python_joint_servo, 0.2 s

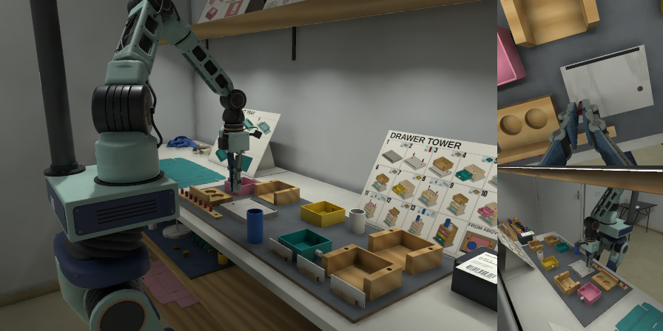R joints -59 44 -39 111 43 40 -6, 432 217 88, 0 0 -100, 0 -100 0, 9. Torso joints 404. Base. Camera -213 -849 466, 53 81 -24, 83 -55 -1
arm.servo_j([-1.034, 0.768, -0.679, 1.946, 0.744, 0.695, -0.105])
arm.gripper.move(0.009)
torso.move(0.404)
base.move(0.000, 0.000, 0.000)

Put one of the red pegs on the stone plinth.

arm.servo_j([-1.032, 0.769, -0.674, 1.948, 0.748, 0.688, -0.107])
arm.gripper.move(0.000)
